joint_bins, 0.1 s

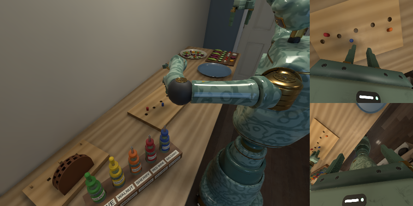R joints 164 57 -115 107 -105 147 -155, 310 -302 461, 0 0 -100, -56 -83 0, 110. L joints 94 37 -95 103 -126 83 13, 516 124 137, 26 -16 -95, -52 -85 0, 32. Torso joints 386. Base. Camera 131 814 653, 47 -64 -61, -82 -58 -2

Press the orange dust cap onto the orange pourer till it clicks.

128 128 128 128 128 128 128 255 125 115 128 118 127 125 126 74 128 128 128 128
